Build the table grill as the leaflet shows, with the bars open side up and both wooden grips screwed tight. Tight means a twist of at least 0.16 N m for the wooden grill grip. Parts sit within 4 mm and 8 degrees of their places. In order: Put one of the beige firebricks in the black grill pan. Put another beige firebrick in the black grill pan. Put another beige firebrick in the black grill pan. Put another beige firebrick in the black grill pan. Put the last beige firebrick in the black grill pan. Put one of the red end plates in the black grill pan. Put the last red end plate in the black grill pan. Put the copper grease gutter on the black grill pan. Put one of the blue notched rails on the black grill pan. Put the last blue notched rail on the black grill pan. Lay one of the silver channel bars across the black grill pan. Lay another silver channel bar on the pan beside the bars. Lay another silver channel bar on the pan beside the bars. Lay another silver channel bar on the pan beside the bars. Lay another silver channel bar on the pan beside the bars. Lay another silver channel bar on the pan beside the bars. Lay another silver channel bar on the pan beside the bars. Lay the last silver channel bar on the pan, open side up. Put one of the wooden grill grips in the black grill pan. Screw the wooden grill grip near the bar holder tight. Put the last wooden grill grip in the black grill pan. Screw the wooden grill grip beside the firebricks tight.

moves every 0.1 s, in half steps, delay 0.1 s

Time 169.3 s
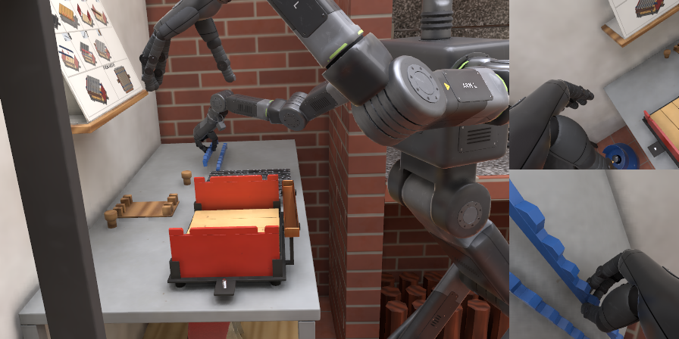C518 R449622696516587547402517501007t515531624i524554626m505553625r490542556l478542551e529578633 L471525445506598519599497486096t515512623i521394624m504394625r487393622l472396602e543533416

R475392416500484500500
R475392409500480500500
R485402403500472500500
R499414393498462499500
R517432383498448499500i497490496r500501499e514520497
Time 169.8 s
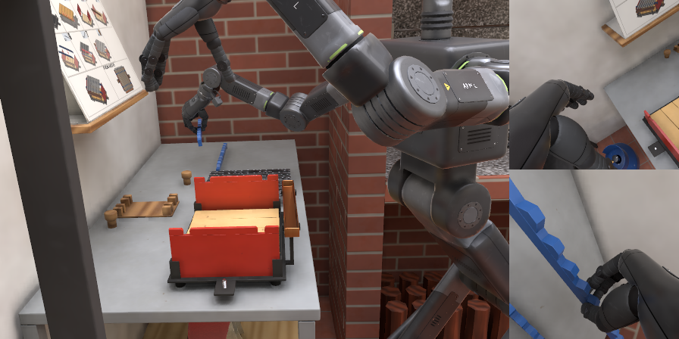C518 R443596672505587550404518480007t515531624i524554626m505553625r490542556l478542551e529580632 L470525445506598519599497486096t515512623i521394624m504394625r487393622l472396602e543533416

R531444375498438499500e521528497
R541454372498430499500e522528495
R544456370498428499500
R544456370498428499500
R543458369498428499500e508500505
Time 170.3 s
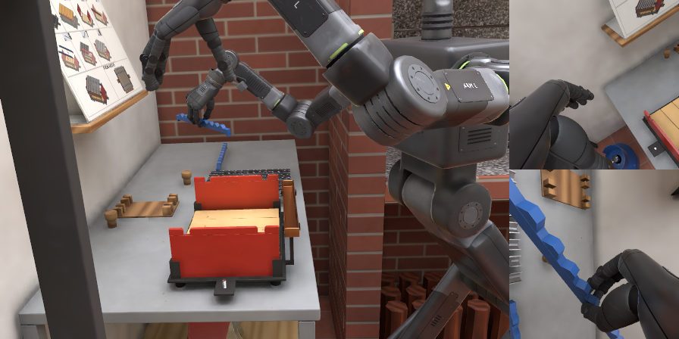C518 R451585640478586545430518431007t515531624i524554626m505553625r490543556l478542551e534586631 L471525445506598519599497486096t515512623i521394624m504394625r487393622l472396602e543533416

R542458370498426499500e517476530
R542460373498428499500e520458543
R545464372498428499500e510454537
R546466371497428501500e501454529
R549472370497430501500t500517494e487466513
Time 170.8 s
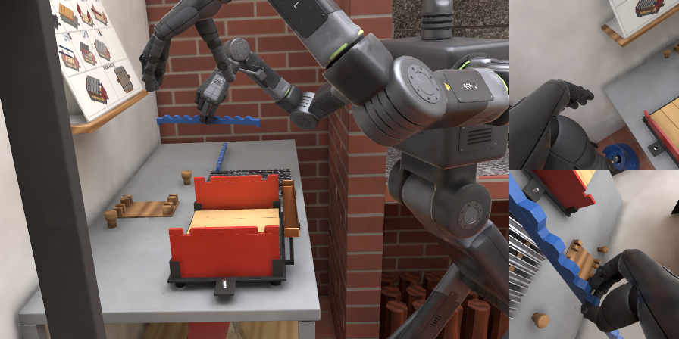C518 R459577611458586527477519404007t515531624i524554626m505553625r490543556l478542551e537580637 L471525445506598519599497486096t515512623i521394624m504394625r487393622l472396602e543533416

R549476370497430498500
R547480369498432499500e460484484
R547480369497430501500e455476481
R547480369497432501500e445484468
R547480369497430498500e433484456
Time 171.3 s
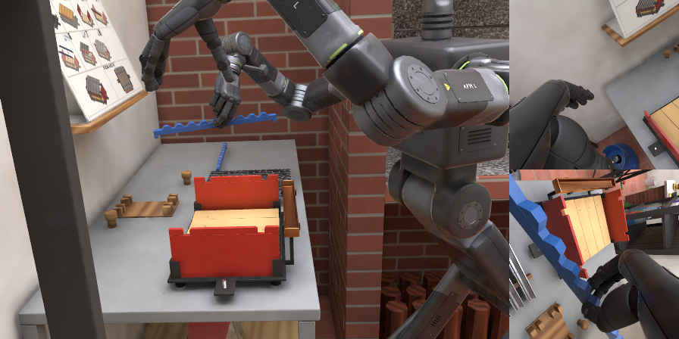C518 R470573578450587499534519408007t515532624i524554626m505553626r490543556l478542551e530573637 L470525445506598519599497486096t515512623i521394624m504394625r487393622l472396602e543533416

R547484369498432499500e428486445
R547488373498432499500e430488439
R548502374497434501500e437496432
R550520380497436501500e445502430
R550540387498440499500e455518425
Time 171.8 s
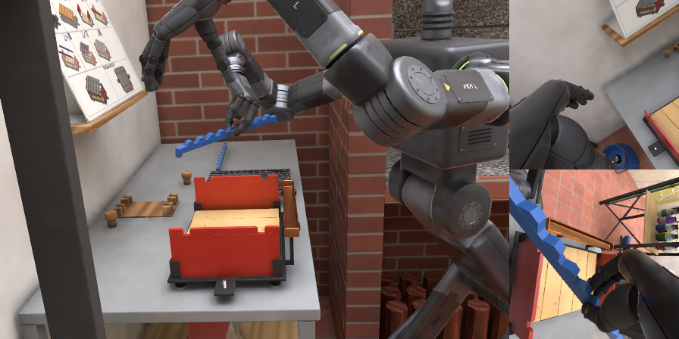C518 R483573543461587470582518445007t515532624i524554626m505553626r490543556l478542551e512570620 L470525444506598519599497486096t515512623i521394624m504394625r487393622l472396602e543533416

R552556391498440499500e464534418
R553566394498442499500e472540414
R549566403497448501500e477524428
R541562420499456502500e482514442
R530554441499468502500
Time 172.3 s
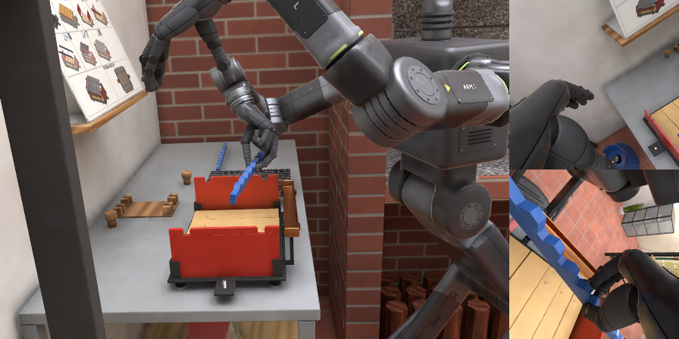C518 R495589518479587455598518487007t515532624i524554626m505553626r490543556l478542551e505577602 L471525444506598519599497486096t515512623i521394624m504394625r487393622l472396602e543533416

R520540465500480500500
R511526486
Rt501517495i497489495
R502500501
hold
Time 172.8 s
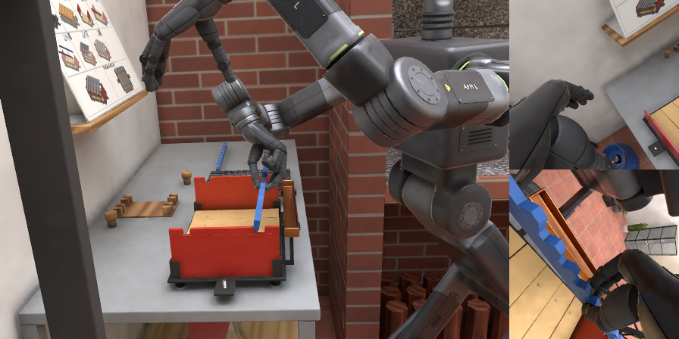C518 R498596513483587454598517496007t515531624i523554625m505553626r490543556l478542551e505579598 L471525444506598519599497486096t515512623i521394624m504394625r487393622l472396602e543533416

hold
hold
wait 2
R502496504
hold
hold
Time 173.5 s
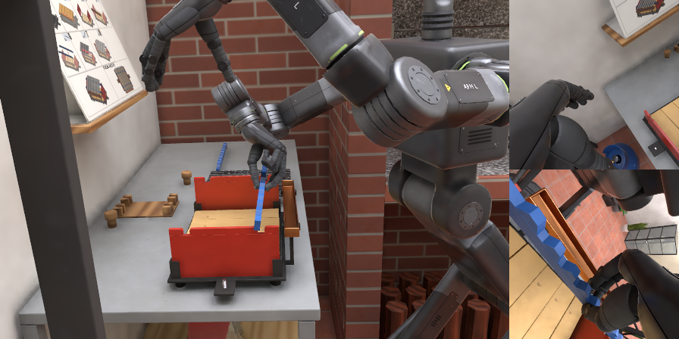C518 R498596513483587454598517496007t514531624i522553625m505553626r490543556l478542551e505579598 L471525444506598519599497486096t515512623i521394624m504394625r487393622l472396602e543533416

R502498501500498500500
hold
Ri499490496
R502496501498500499500
R501496503497500498500
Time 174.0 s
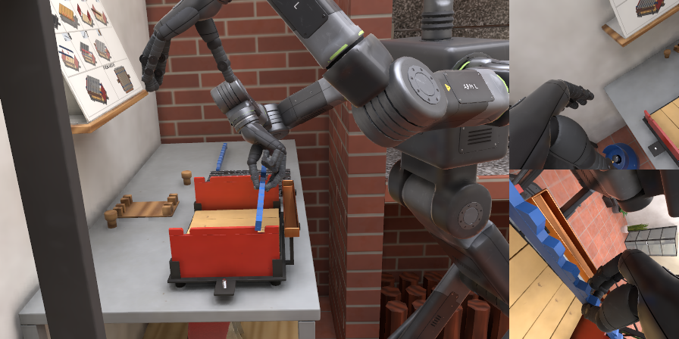C518 R498596513483587453598517497007t514531624i524553625m505553626r490543556l478542551e505579598 L471525444506598519599497486096t515512623i521394624m504394625r487393622l472396602e543533416

R500496504496500495500
R501496506495498492500
R501496506495498490500
R501498506495496490500
R500500504495498492500
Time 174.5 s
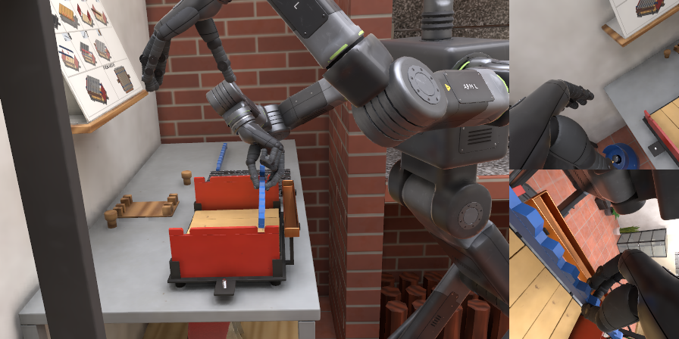C518 R498595514489586450599511497007t514531624i524553625m505553626r490543556l478542551e506580599 L471525444506598519599497486096t515512623i521394624m504394625r487393622l472396602e543533416

hold
R502498501499500497500
hold
hold
hold
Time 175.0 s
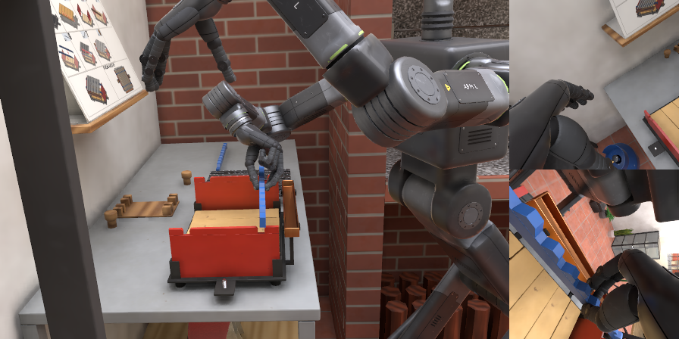C518 R498596514493586449600507498007t514531624i524553625m505553626r490543556l478542551e506581599 L471525444506598519599497486096t515512623i521394624m504394625r487393622l472396602e543533416

R503502502499502497500
R504508500499502494500
R503516502498504492500
R503520499498504492500
R502520501
